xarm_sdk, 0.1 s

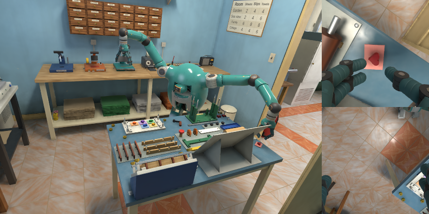R 373 -481 407, 0 0 -100, 0 100 0, 126, tips 0 -75 146, 12 74 147, -12 74 147. L 326 710 79, 0 -1 -100, 21 98 -1, 26, tips 0 23 145, 12 -21 147, -12 -21 146. Base. Camera 1666 476 805, -82 -36 -45, -44 89 9
right.set_servo_cartesian([373.2, -481.1, 407.3, 179.9, 0.0, 179.9])
right.set_gripper_position(850)
right.move_thumb(0.0, -74.9, 145.6)
right.move_index(11.5, 73.6, 146.7)
right.move_middle(-11.5, 73.6, 146.7)
left.set_servo_cartesian([325.8, 709.7, 79.0, -179.4, 0.3, 167.9])
left.set_gripper_position(178)
left.move_thumb(0.0, 22.5, 145.4)
left.move_index(11.5, -21.1, 146.6)
left.move_middle(-11.5, -20.9, 146.5)
base.move(0.0, 0.0, 0.0)

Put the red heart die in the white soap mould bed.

right.set_servo_cartesian([373.2, -481.4, 407.7, 179.9, 0.0, 179.9])
left.set_servo_cartesian([326.3, 709.8, 77.9, -179.6, 0.4, 167.9])
left.set_gripper_position(183)
left.move_index(11.5, -21.8, 146.8)
left.move_middle(-11.5, -21.3, 146.6)
base.move(-0.1, 0.0, 0.0)
